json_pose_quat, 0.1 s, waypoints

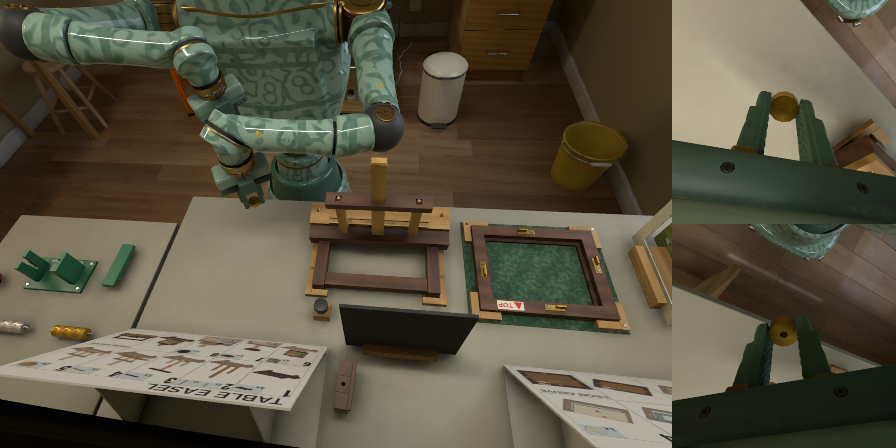R 301 -47 1026, -12 8 -99, -63 77 14, 23. L 442 8 945, -6 -4 -100, -48 88 -1, 25. Base. Camera 945 308 1584, -57 -13 -81, -11 99 -8
{"right": {"position": [0.301, -0.047, 1.026], "rotation": [0.041, 0.336, -0.939, -0.057], "gripper": 0.023}, "left": {"position": [0.442, 0.008, 0.945], "rotation": [0.034, 0.250, -0.968, 0.012], "gripper": 0.025}, "base": [0.000, 0.000, 0.000]}

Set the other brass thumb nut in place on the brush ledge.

{"right": {"position": [0.301, -0.047, 1.027], "rotation": [0.040, 0.339, -0.938, -0.057], "gripper": 0.000}, "left": {"position": [0.420, 0.062, 0.990], "rotation": [0.032, 0.254, -0.967, 0.011], "gripper": 0.000}}
